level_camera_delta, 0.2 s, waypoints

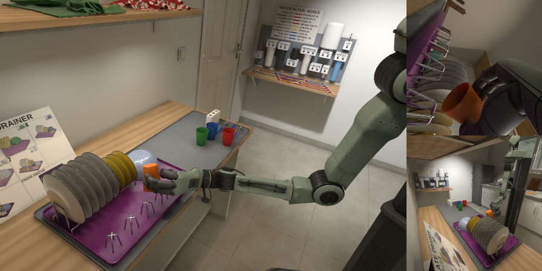R -121 586 663, -94 0 35, -33 -34 -88, 50, tips 19 21 148, 31 91 150, 8 89 150, -14 52 67. Base. Camera 726, 5 52 85, 100 -9 0

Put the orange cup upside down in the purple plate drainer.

R487509467526497495485t501514498i499494499m500493498r500500500 B500500500
